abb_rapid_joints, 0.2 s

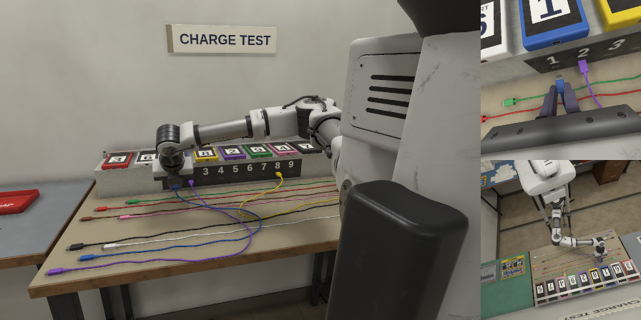R joints 28 96 -99 99 -121 76 87, 855 162 48, 57 -10 -82, -17 -99 0, 15. Torso joints 594. Base. Camera 54 271 410, 87 -36 -33, -38 -92 0
MoveAbsJ [28.2,96.4,-99.0,98.9,-120.9,75.9,87.1], vmax, fine, tool0;
g_MoveTo 14.9;
Set_torso [594.3];
Set_base [0.0,0.0,0.0];

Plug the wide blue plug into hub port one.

MoveAbsJ [27.7,96.1,-99.0,96.9,-120.8,75.1,85.7], vmax, fine, tool0;
g_MoveTo 0.0;
Set_base [-0.1,-0.1,0.0];
